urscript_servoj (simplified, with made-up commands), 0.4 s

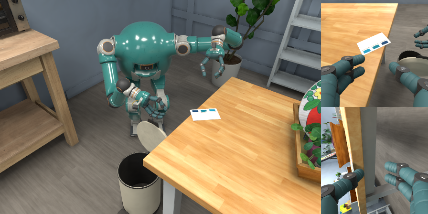R joints 82 10 1 108 -139 81 -18, 657 50 725, 51 78 -36, -20 -30 -93, 34, tips 0 -26 145, 12 25 146, -12 25 146. L joints 40 100 39 122 -90 68 -74, 571 294 868, 75 -30 -58, -47 -87 -16, 40, tips 0 33 146, 12 -24 147, -12 -24 147. Torso joints 137. Camera 1533 -65 1468, -77 9 -63, 11 99 1
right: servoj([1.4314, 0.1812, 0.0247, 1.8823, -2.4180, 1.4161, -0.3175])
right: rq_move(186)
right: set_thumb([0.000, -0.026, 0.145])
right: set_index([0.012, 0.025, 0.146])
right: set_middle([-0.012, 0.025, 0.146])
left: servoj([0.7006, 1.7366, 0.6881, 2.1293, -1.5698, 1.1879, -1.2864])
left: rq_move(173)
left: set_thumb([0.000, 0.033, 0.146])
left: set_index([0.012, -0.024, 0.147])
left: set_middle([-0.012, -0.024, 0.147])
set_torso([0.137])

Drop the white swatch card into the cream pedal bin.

right: servoj([1.4354, 0.0863, -0.0021, 1.8378, -2.4834, 1.2722, -0.3397])
right: set_thumb([0.000, -0.027, 0.146])
left: servoj([0.4754, 2.1887, 0.5142, 1.9196, -1.5639, 0.8535, -0.9981])
left: rq_move(212)
left: set_thumb([0.000, 0.025, 0.145])
left: set_index([0.012, -0.020, 0.146])
left: set_middle([-0.012, -0.020, 0.146])
